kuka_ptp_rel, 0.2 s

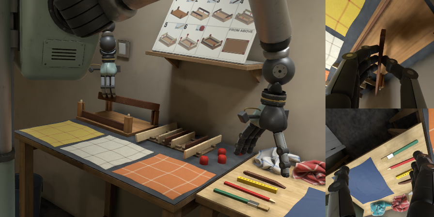R joints -53 133 28 104 -53 16 48, 508 -380 168, 0 0 -100, 0 100 0, 126, tips 0 -75 145, 23 74 147, 0 74 147, -23 74 147. L joints 102 89 -111 105 -76 3 -15, 407 503 148, 6 -11 -99, 52 85 -6, 2, tips 0 11 144, 23 -8 146, 0 -9 147, -23 -9 146. Torso joints 791. Base. Camera -138 -969 480, 48 85 -24, 88 -47 9

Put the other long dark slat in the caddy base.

L: PTP_REL {A1 -0.60, A2 -1.23, A3 0.41, A4 -6.30, A5 -0.39, A6 2.85, A7 -11.05}
L: GRIP(0.0)
